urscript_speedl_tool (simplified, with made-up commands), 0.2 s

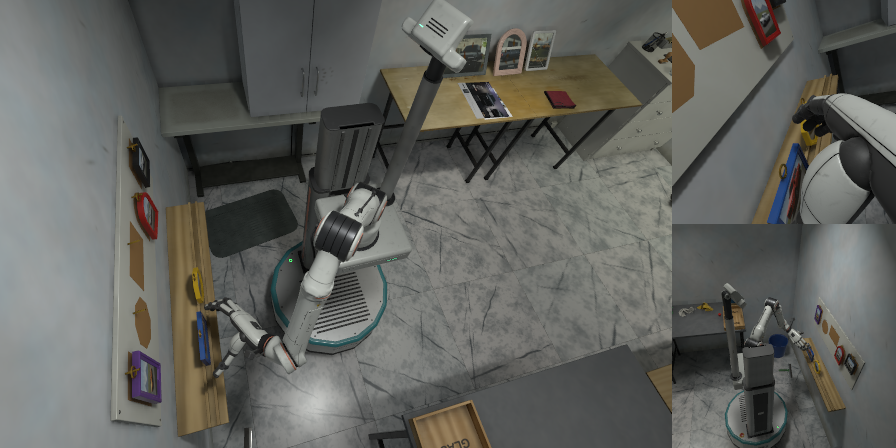R -247 1227 284, -79 56 -23, -28 1 96, 136, tips 22 -39 162, 30 171 161, 5 171 162, -18 172 157, -39 164 133. Base. Camera 1419, 11 85 51, 99 -12 0

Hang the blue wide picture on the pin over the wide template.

speedl(in_tool([-0.179, 0.099, 0.096, 0.00, 0.05, -0.01]), a=5)
rq_move(0)
set_thumb([0.000, 0.000, 0.000])
set_index([0.000, 0.000, 0.000])
set_middle([0.000, 0.000, 0.000])
set_ring([0.000, 0.000, 0.000])
set_little([0.000, 0.000, 0.000])
set_base([0.000, 0.000, 0.00])
